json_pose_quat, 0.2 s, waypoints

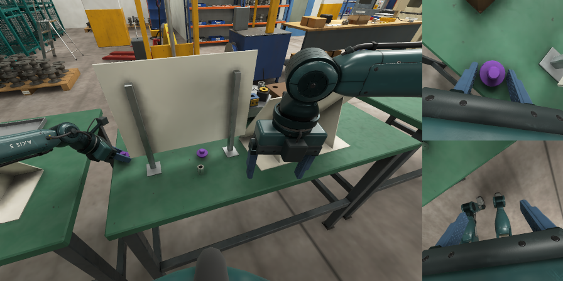R 368 -137 203, 0 1 -100, 0 -100 -1, 95. L 602 334 18, 42 -39 -82, -66 -75 1, 52. Base. Head 0 40. Camera 114 0 506, 76 0 -65, 0 -100 0
{"right": {"position": [0.368, -0.137, 0.203], "rotation": [0.003, -1.000, 0.001, 0.000], "gripper": 0.095}, "left": {"position": [0.602, 0.334, 0.018], "rotation": [0.111, 0.892, -0.338, 0.280], "gripper": 0.052}, "base": [0.000, 0.000, 0.000], "head": [0.000, 0.701]}

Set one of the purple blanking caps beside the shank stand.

{"right": {"position": [0.396, -0.107, 0.185], "rotation": [0.003, -1.000, -0.008, 0.000], "gripper": 0.055}, "left": {"position": [0.602, 0.334, 0.020]}, "head": [0.001, 0.699]}
